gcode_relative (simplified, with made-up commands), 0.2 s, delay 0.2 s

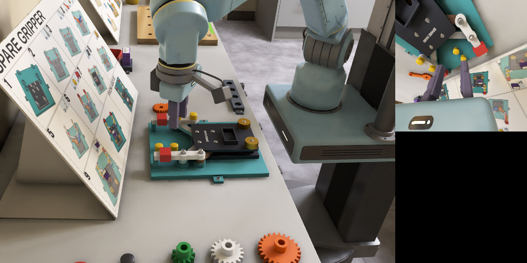R 520 397 936, 0 0 -100, 45 89 0, 32. Camera 583 1030 1337, -14 -82 -55, -99 12 7

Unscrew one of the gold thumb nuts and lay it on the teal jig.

G91 G1 X-26.1 Y-0.5 Z-2.6 A0.0 B-0.1 C-22.2 S31.9
